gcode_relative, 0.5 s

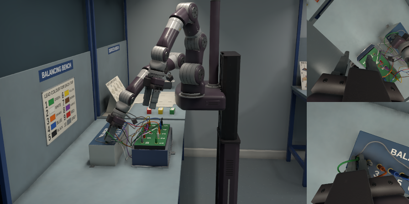R 471 332 133, 42 24 -88, 50 -87 0, 11. L 247 445 338, 21 14 -97, 58 -82 1, 50. Base. Camera 72 1824 696, 11 -96 -24, -99 -11 -2

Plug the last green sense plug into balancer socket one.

T1 G91 G1 X-0.6 Y-0.6 Z-5.9 A0.3 B-0.2 C0.0 S25.7
T2 G91 G1 X-0.7 Y-0.4 Z0.3
